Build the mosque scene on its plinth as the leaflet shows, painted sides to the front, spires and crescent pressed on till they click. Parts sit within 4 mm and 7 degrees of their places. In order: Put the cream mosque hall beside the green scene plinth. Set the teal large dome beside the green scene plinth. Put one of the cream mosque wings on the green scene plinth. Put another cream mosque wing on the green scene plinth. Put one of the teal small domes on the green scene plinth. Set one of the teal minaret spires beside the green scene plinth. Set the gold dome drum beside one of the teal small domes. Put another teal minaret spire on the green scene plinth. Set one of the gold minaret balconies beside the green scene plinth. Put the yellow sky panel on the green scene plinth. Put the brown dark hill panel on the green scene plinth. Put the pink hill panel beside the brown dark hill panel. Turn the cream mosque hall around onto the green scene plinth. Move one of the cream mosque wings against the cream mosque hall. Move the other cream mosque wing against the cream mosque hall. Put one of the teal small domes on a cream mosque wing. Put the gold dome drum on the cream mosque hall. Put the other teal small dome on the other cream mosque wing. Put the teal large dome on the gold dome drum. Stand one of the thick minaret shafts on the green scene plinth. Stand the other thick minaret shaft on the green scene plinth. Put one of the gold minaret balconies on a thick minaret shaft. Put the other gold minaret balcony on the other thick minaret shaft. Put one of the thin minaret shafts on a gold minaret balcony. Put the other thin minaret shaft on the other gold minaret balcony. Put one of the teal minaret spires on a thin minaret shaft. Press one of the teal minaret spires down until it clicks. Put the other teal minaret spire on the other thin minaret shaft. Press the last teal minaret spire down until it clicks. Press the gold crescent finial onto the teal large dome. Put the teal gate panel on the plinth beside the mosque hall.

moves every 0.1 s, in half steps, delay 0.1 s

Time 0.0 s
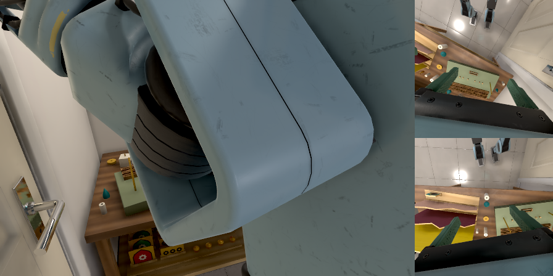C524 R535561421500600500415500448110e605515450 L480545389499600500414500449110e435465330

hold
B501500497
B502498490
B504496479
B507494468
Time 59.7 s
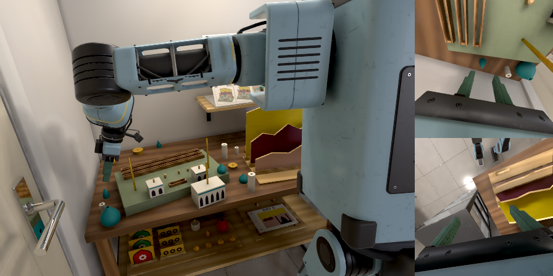C524 R625561465500600500400500495110e701515457 L409612424469594485540498408040e450519372

hold
L499504498
hold
hold
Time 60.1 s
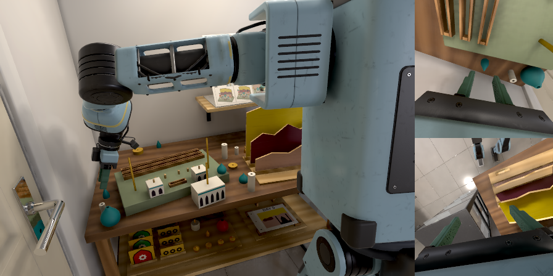C524 R625561465500600500400500495110e701515457 L407615424469594484544499410040e450519373

L501526502502500499500
L499550503
L496552502
L498540501
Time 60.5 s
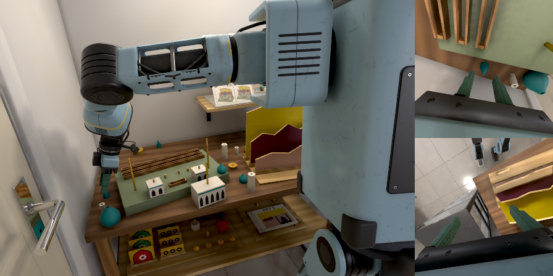C524 R625561465500600500400500495110e701515457 L407622424469594485544500410040e449521379

L500526500
L500512500
L500504500
hold
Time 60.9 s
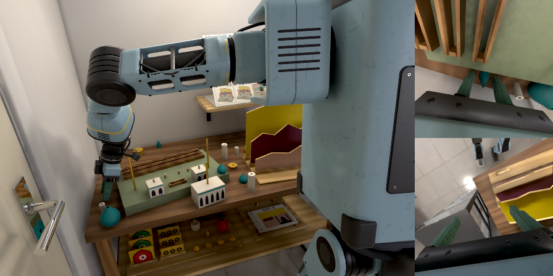C524 R625561465500600500400500495110e701515457 L407627424469594485544500410040e450522382

hold
L500500500502500499460
hold
hold
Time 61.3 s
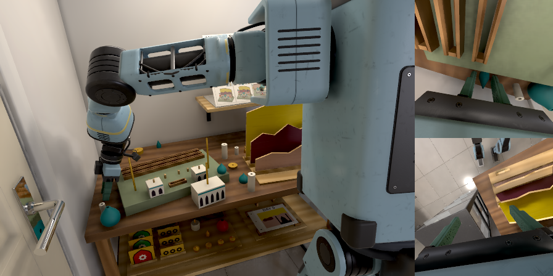C524 R625561465500600500400500495110e701515457 L407627424469594485544500410026e450522382

hold
hold
hold
L502468499500494500500
L504436498500488500500
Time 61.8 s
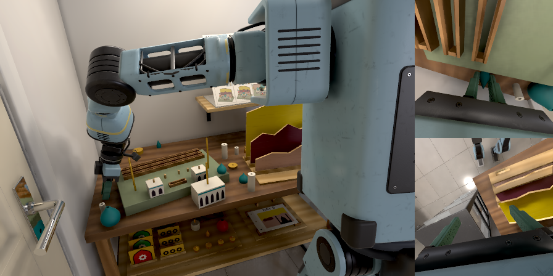C524 R625561465500600500400500495110e701515457 L407624424470594485545500411021e449521380

L509412491498482501500
L518404482498478501500
L532406467500476500500
L546416453500476500500
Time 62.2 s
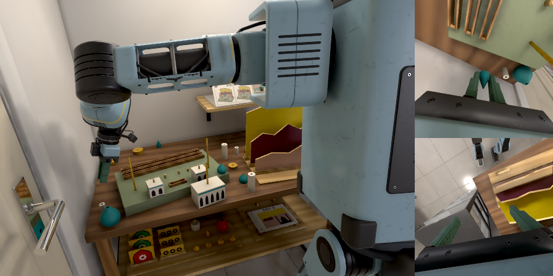C524 R625561465500600500400500495110e701515457 L411605420472594481558501418021e450518365

L561438441497476499500e518494418
L574460430497476499500e522498421
L581482426499476498500e525496423
L585496426499476498500e526492430
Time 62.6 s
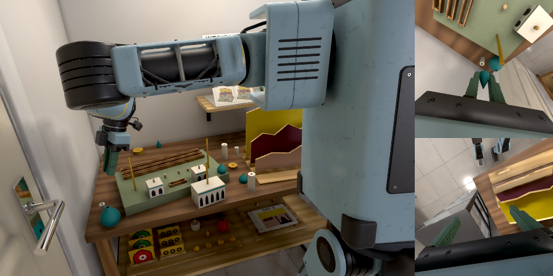C524 R625561465500600500400500495110e701515457 L426595406475594476571501430021e455516348

L591510432497476499500e525494444
L595522443499476498500e521496458
L597538460499476498500e509500484
L595550484500476500500e495506512
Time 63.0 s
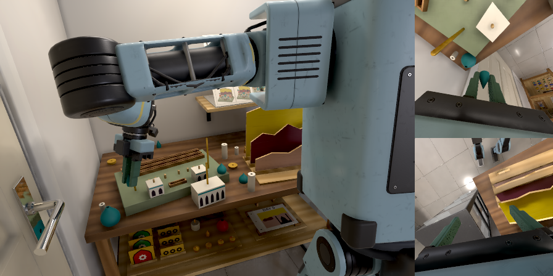C524 R625561465500600500400500495110e701515457 L446599394480594472582500443021e459515339

L586562509499476498500e478516548
L577568530499476498500
L567570537500476500500e463506601
L557570535500478500500e468500616
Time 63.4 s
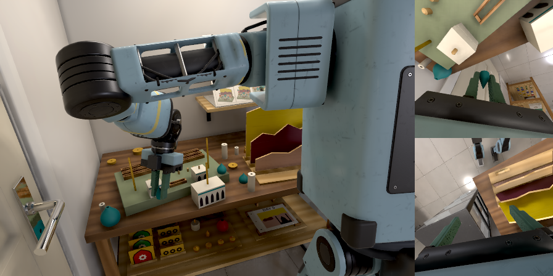C524 R625561465500600500400500495110e701515457 L462613399485594468591500459021e453518355

L543560525500484500500e480504594
L525548514502488499500e492508565
L510528506
hold
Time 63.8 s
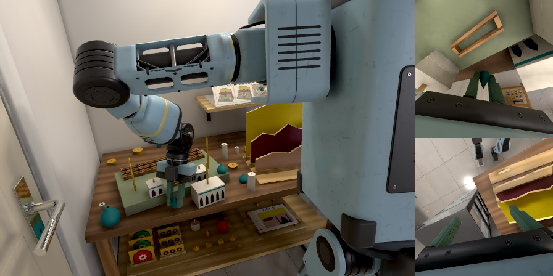C524 R625561465500600500400500495110e701515457 L469624402489594467594500467021e450519369

hold
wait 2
L500500500
L500504500
L497512499
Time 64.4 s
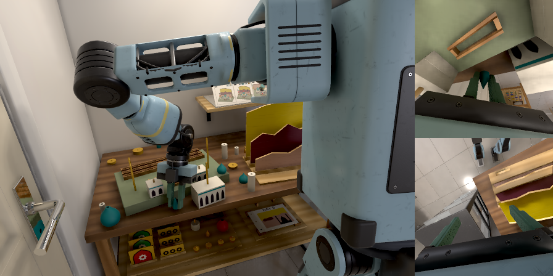C524 R625561465500600500400500495110e701515457 L469624403489594468595500467021e450519370

L497516499
L500512500
L500506500
hold
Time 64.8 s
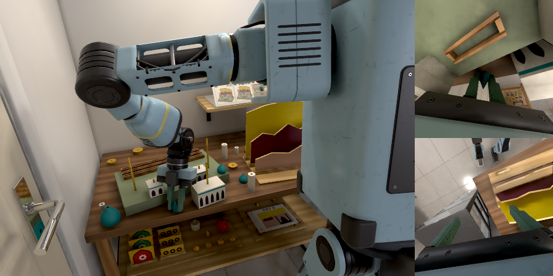C524 R625561465500600500400500495110e701515457 L469627402489594468594500467021e450520372

hold
L500500500500500500512
hold
hold
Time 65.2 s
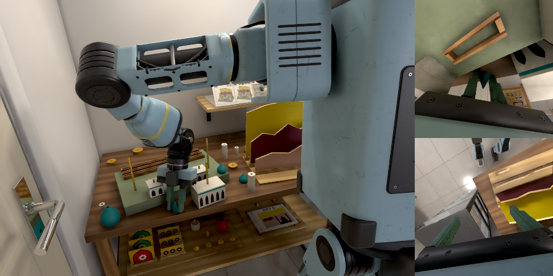C524 R625561465500600500400500495110e701515457 L469627402489594468594500467033e450520372

hold
L500484500
L500456500
L499430503500504500500
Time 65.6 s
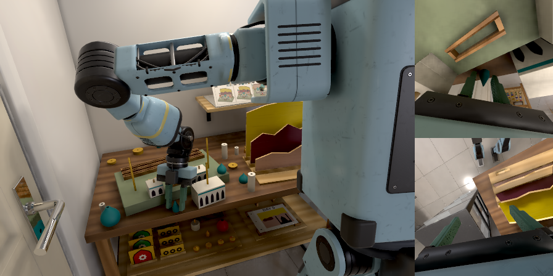C524 R625561465500600500400500495110e701515457 L469624402489594468594500467033e450519371

L499412507500514500500
L498406517500524500500
L494408532500532500500
L492414545497536499500
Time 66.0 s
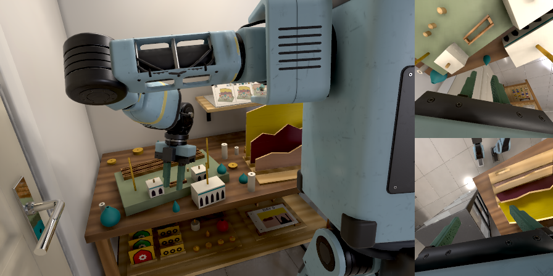C524 R625561465500600500400500495110e701515457 L468603406484594471588500453033e452515359

L490418555497538499500
L491424564500538500500e497510524
L490428571500538500500
L490430575500538500500
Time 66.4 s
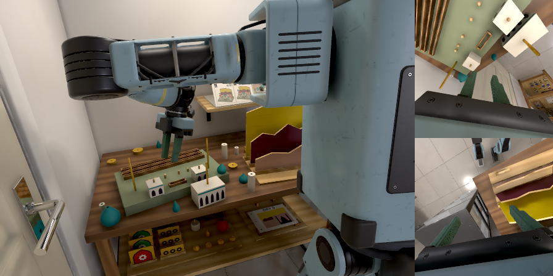C524 R625561465500600500400500495110e701515457 L466588417477594475574500433033e451515361

L491432577500538500500
L491436577498536501500
L489436578498536501500
L490436575500536500500
